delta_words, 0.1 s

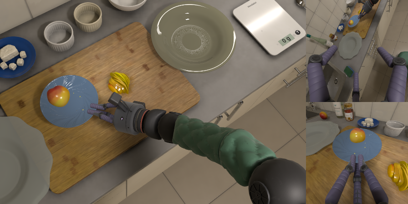R -102 891 357, -86 38 32, 12 -46 88, 8. L -229 619 -136, 7 59 80, 98 12 -17, 102. Camera 953, 7 92 40, 100 -7 0

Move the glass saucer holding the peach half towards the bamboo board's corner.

R right 5 up 3 near 30 tipaway 0 close 7 L right 0 tipaway 0
